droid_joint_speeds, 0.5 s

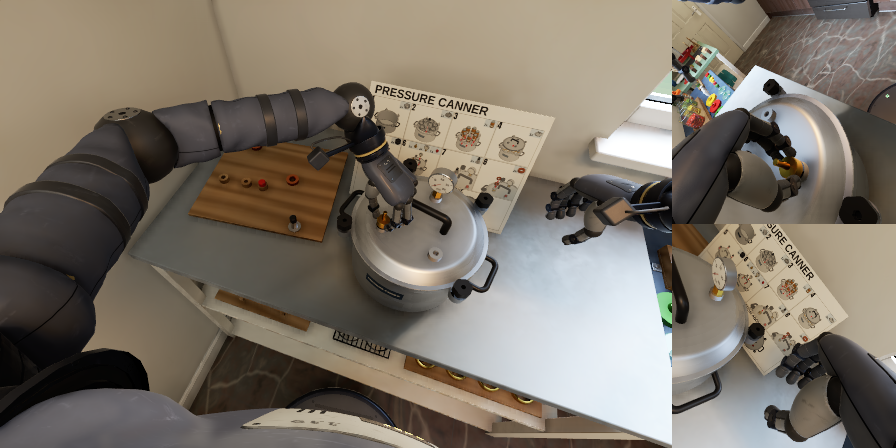R joints 14 42 0 123 47 -90 9, 482 -300 277, 0 0 -100, 96 27 0, 34, tips 16 22 124, 21 71 125, 4 72 125, -13 72 121, -28 74 109. L joints 73 21 -86 79 110 -69 -71, 485 -7 208, -1 -1 -100, 51 86 -1, 18, tips 16 -30 124, 24 -63 125, 6 -63 125, -10 -42 56, -22 -41 51. Torso joints 890. Base. Head 12 57. Camera 119 14 729, 54 11 -84, 20 -98 0

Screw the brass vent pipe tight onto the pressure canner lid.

[0.00, 0.00, 0.00, 0.00, 0.00, 0.00, 0.00, 0.64, 0.000, 0.000, 0.000, 0.000, 0.000, 0.000, 0.000, 0.000, 0.000, 0.000, 0.000, 0.000, 0.000, 0.000, 0.000, 0.01, -0.10, 0.01, -0.16, 0.06, -0.22, -0.31, 0.96, 0.000, 0.000, 0.000, 0.000, 0.000, 0.000, 0.000, 0.000, 0.000, 0.000, 0.000, 0.000, 0.000, 0.000, 0.000, 0.001, 0.000, 0.000, 0.000, 0.00, 0.00]
